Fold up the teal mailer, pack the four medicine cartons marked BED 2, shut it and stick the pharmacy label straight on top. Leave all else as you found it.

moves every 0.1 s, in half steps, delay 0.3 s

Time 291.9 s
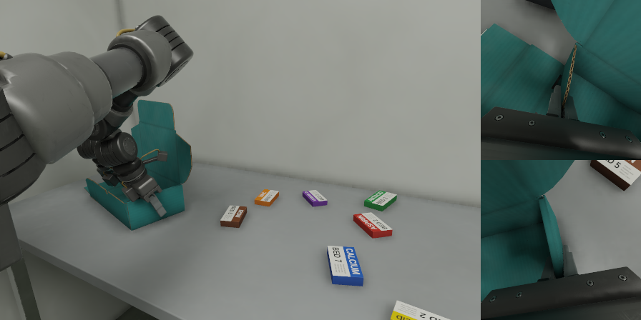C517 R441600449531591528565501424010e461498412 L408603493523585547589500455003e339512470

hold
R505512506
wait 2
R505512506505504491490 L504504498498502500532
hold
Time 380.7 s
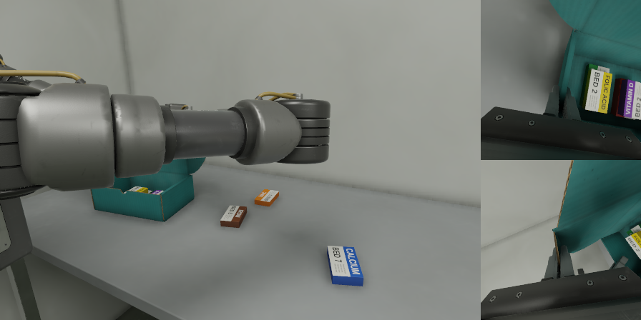C517 R442545480453516587491597477002e520530375 L393594480517589542593499463009e329502465

R500502500500498500538 L500500500500502500531
hold
hold
L500500500500500500500
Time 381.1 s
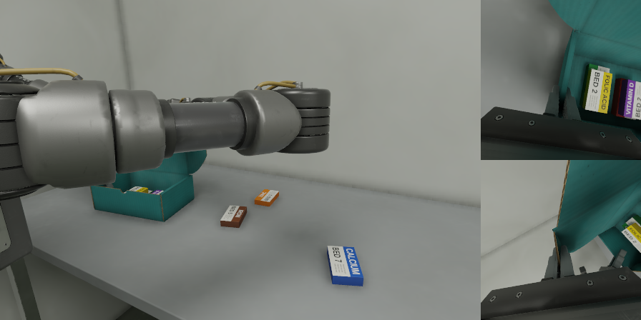C517 R442544480452520586488595471002e520526376 L393593480517589542593500463009e330502465

hold
hold
R504496496 L498494496
R518486472492500503500 L490466483496500502500
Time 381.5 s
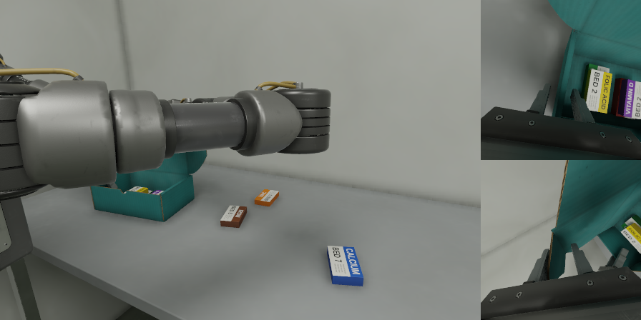C517 R442545480452520585488595471040e520526376 L393593480517589542593500462040e329502465

R535476445484500505500 L481434470494500503500
R546468432486494501500 L474418478494500503500e472430484
R549470437493486495500 L468418499496502502500e455438486
R547478460510470477500 L469424531498516502500e433452488
R541486482529456461500 L475432555500532502500
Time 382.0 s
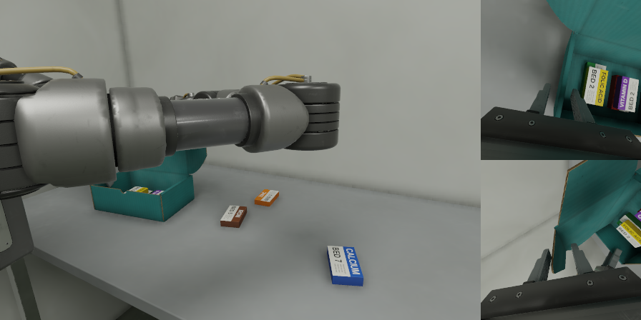C517 R446542475451524584486593466040e524522370 L391587477517590540593500462040e328496464

R540490494540450456500e508488479 L485436556504544502500
R540492496544446454500 L494438543506552501500
R542494494546446454500 L501440532506554499500
R540496494544446452500 L503446530506554499500
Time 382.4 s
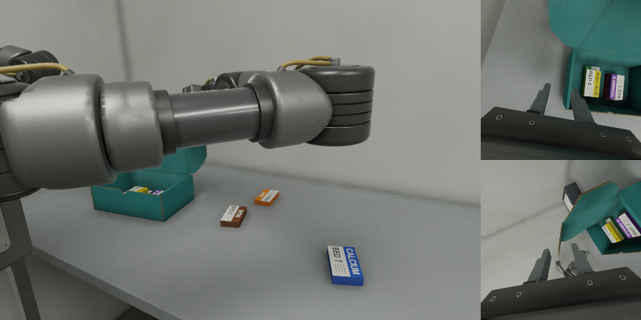C517 R456537465439527575508596472040e529518358 L385570482520591537587501451040e315485461

R534500497540448450500 L501452530506554501500
R532502501537446448500 L501456530504554502500
R528508503535446447500 L501462530502554502500
R523512506531446445500 L501468532500554502500
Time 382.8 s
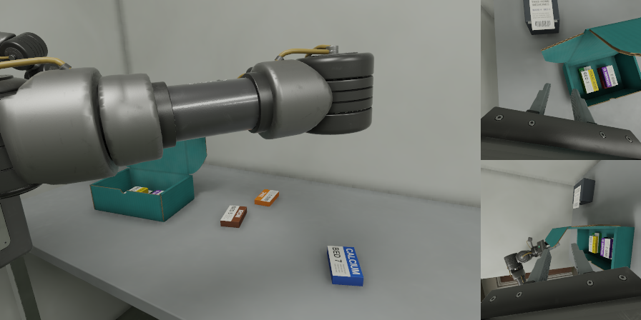C517 R465536464423530556544589514040e528513359 L384557490533590530562504422040e302482459

R517520511525448442500 L499476534498554504500
R514522517522450438500 L499484536499554506500
R508526523520452434500 L499492538497554506500
R506530526516454430500 L497500538495554507500
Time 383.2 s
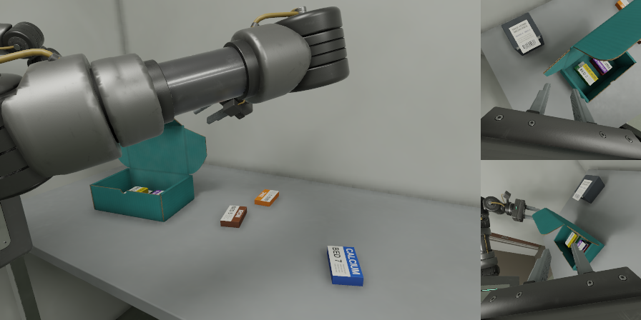C517 R472537465420549534559558556040e521499371 L384549497541590517526506404040e300481458

R505530528516456430500e394440570 L497502538493554509500
R505528528514458434500e403464561 L497500538495550507500
R504520518508474457500e437480538 L502496524498530504500
L501496508500510502500
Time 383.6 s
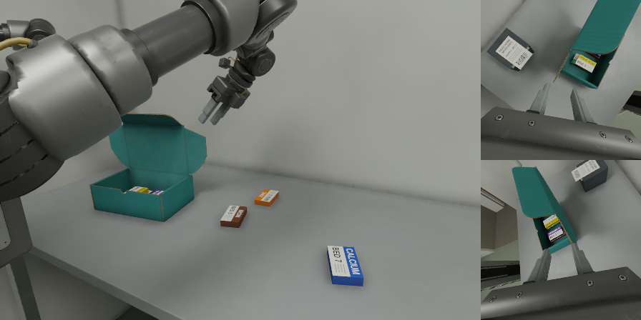C517 R474543469441579518552520583040e502479387 L384547505540592497485503401040e312479459

hold
hold
hold
R500502502
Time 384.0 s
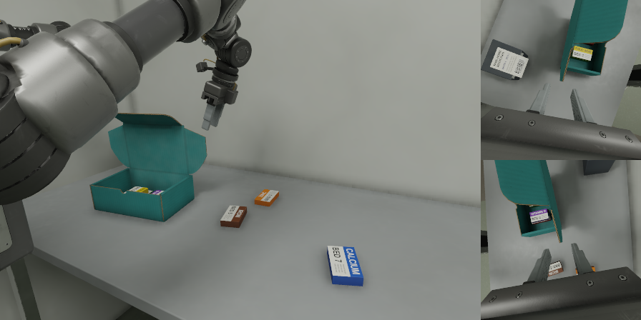C517 R475546473465593514538500593040e489474394 L384547510534593485462499407040e330480458

R496510502 L504510498
R488526503502498498500e507520509 L511526493502500498500
R484540503e511530511 L515538491504500498500
R484544505e513536511 L515544493
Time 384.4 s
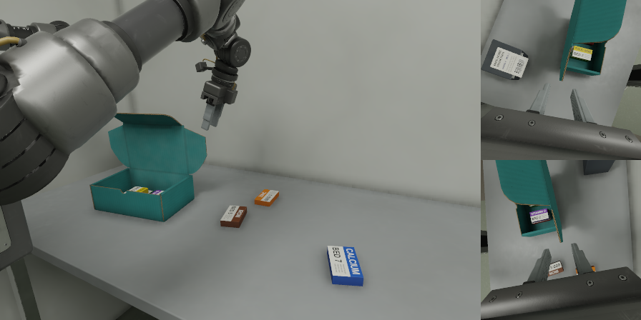C517 R475546473465593515538500593040e489474394 L384547510535593486463500407040e330480458

R485544507502500500500 L515542493504500500500
R484542505 L517542490
R488530503502500498500 L513530491502500498500
R494514501 L506514495
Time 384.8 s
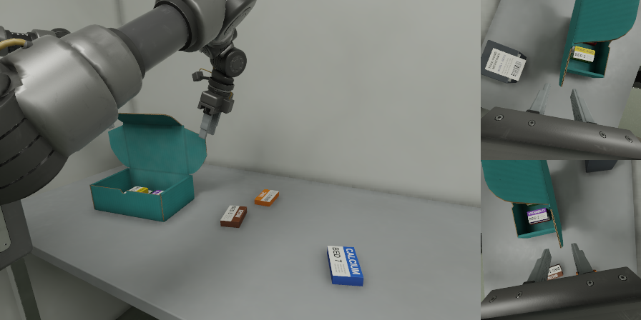C517 R472554474466593515537499593040e491479397 L386554509535593487463502407040e327483460

R496502500502500500500
hold
hold
hold
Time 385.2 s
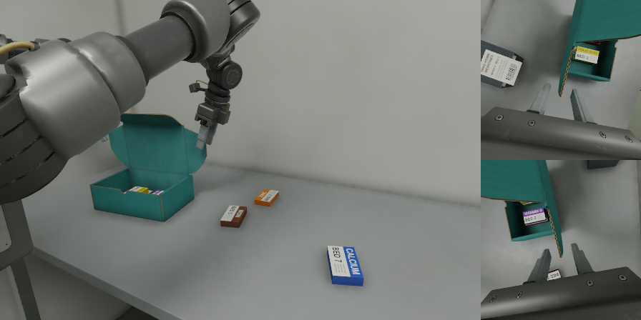C517 R469560475467593516537497593040e492483398 L389560507536593489463503407040e325487462

R500500500500500500460 L500500500500500500460
hold
hold
hold
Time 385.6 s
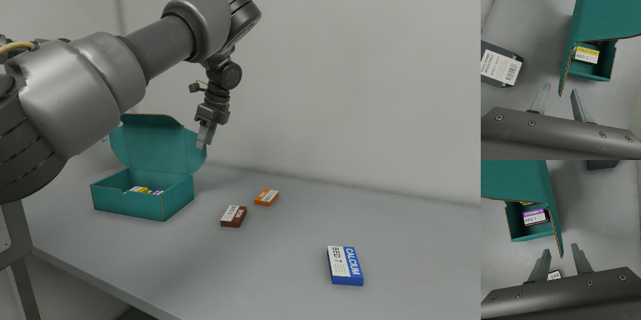C517 R469560475467593517537497593040e492483398 L389560507536593489463503407040e325487462

hold
hold
R500500498500504500500 L500500498500496500500
R495500490498522500500 L497500490498478500500
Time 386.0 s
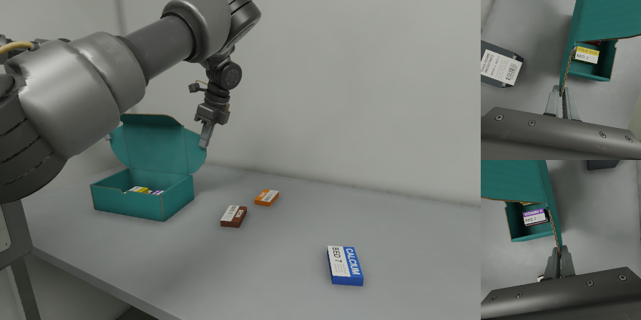C517 R469560475467593517537497593003e492483398 L389560507536593489463503407003e325487462

R488500483496542502500 L496500480496458502500
R484500479496552502500 L498500474496448500500e442500501
R482500482496554502500 L499500472496446500500
R478500484498554502500 L504500474498446500500
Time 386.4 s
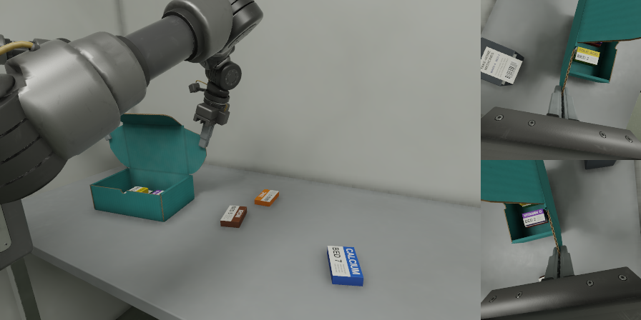C517 R469560474468593518543497590002e494483396 L389560507537593491469503405002e322487462

R476500484498554502500 L506500473498446500500
R472500484498552502500 L507500471500448500500
R471500487500554500500 L509500471500446500500
R471500489500554500500 L512500473500448500500
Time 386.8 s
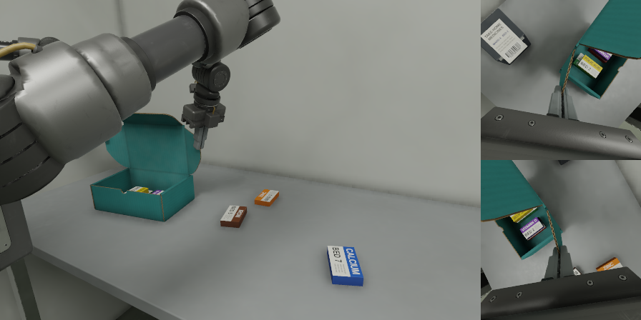C517 R466560470476593528575499566002e500484391 L388560501537593504509501400002e311488462

R471500491500552500500 L514500475500448500500
R469500495498552500500 L518500476500446500500
R470500499498554500500 L520500478500446500500
R470500501500554500500e449484533 L522500480500448500500
